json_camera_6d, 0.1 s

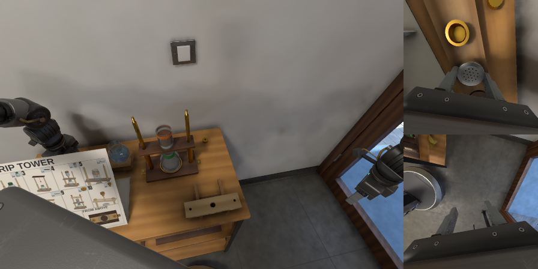R 518 200 649, 0 65 76, 81 -45 38, 62. L -533 118 807, 0 65 76, 32 -72 61, 57. Base. Head 21 49. Camera 746, 0 -65 -76
{"right": {"position": [0.518, 0.200, 0.649], "rotation": [-0.588, -0.613, 0.527, 0.809, -0.449, 0.380], "gripper": 0.062}, "left": {"position": [-0.533, 0.118, 0.807], "rotation": [-0.947, -0.243, 0.210, 0.321, -0.721, 0.615], "gripper": 0.057}, "base": [0.000, 0.000, 0.000], "head": [0.368, 0.862]}

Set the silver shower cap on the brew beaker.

{"right": {"position": [0.519, 0.200, 0.649], "rotation": [-0.588, -0.614, 0.527, 0.809, -0.449, 0.380], "gripper": 0.062}, "left": {"position": [-0.521, 0.095, 0.787], "rotation": [-0.947, -0.244, 0.210, 0.321, -0.721, 0.614], "gripper": 0.047}, "base": [0.000, 0.000, 0.000], "head": [0.368, 0.862]}
